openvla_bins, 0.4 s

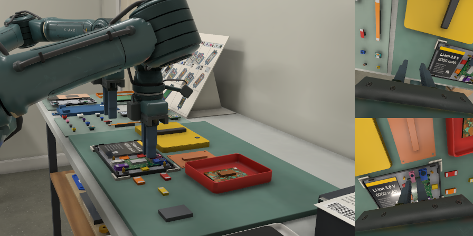R -63 73 922, -1 97 25, 41 23 -88, 15. L -175 -15 1075, -2 97 25, 42 23 -88, 32. Base. Camera 341, 2 -97 -25

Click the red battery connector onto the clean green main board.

132 119 117 130 160 142 49 128 128 128 128 128 128 74 128 128 128
